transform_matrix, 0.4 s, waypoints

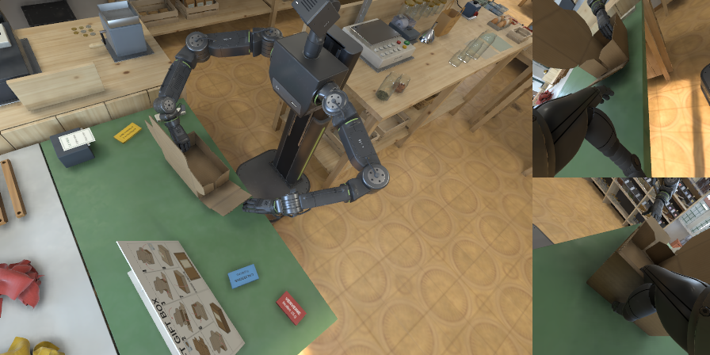R 549 -131 18, 2 -1 -100, -10 99 -1, 5, tips 13 33 103, 18 50 104, 4 50 104, -10 51 101, -24 50 92. L 448 321 35, -2 3 -100, -52 85 4, 81, tips 13 31 89, 18 -110 90, 4 -111 91, -11 -111 88, -26 -104 71. Base. Camera 842 604 1036, -42 -34 -84, -79 59 16
right matrix: -0.995 -0.102 0.022 0.549 -0.102 0.995 -0.006 -0.131 -0.022 -0.008 -1.000 0.018; gripper: 0.005; thumb: 0.013 0.033 0.103; index: 0.018 0.050 0.104; middle: 0.004 0.050 0.104; ring: -0.010 0.051 0.101; little: -0.024 0.050 0.092
left matrix: -0.853 -0.522 -0.017 0.448 -0.522 0.852 0.031 0.321 -0.001 0.035 -0.999 0.035; gripper: 0.081; thumb: 0.013 0.031 0.089; index: 0.018 -0.110 0.090; middle: 0.004 -0.111 0.091; ring: -0.011 -0.111 0.088; little: -0.026 -0.104 0.071
base: 0.000 0.000 0.000

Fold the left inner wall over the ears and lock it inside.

right matrix: -0.995 -0.098 -0.001 0.548 -0.098 0.995 -0.007 -0.133 0.002 -0.007 -1.000 0.001; gripper: 0.000; thumb: 0.015 0.047 0.097; index: 0.017 0.045 0.102; middle: 0.004 0.046 0.103; ring: -0.010 0.050 0.101; little: -0.023 0.049 0.091
left matrix: -0.889 -0.458 -0.001 0.462 -0.458 0.889 0.006 0.268 -0.002 0.006 -1.000 0.047; little: -0.026 -0.105 0.070
